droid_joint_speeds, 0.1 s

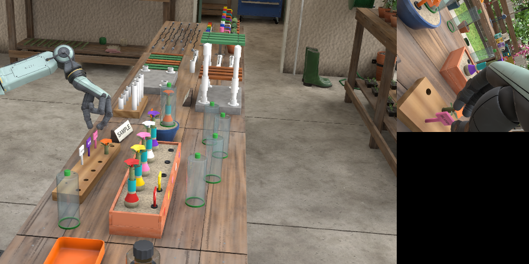R joints -40 0 108 -43 -84 22, 513 168 117, 12 -46 -88, 99 10 8, 16, tips 19 38 148, 31 73 150, 8 73 150, -13 49 80. Torso joints 743. Base. Camera 1270 -1466 817, -22 90 -37, 97 25 5

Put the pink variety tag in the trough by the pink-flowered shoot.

[0.01, -0.05, -0.13, -0.02, 0.14, 0.13, 0.86, 0.000, 0.000, 0.000, 0.000, 0.000, 0.000, 0.000, 0.000, 0.000, 0.000, 0.000, 0.000, 0.000, 0.000, 0.000, 0.00]
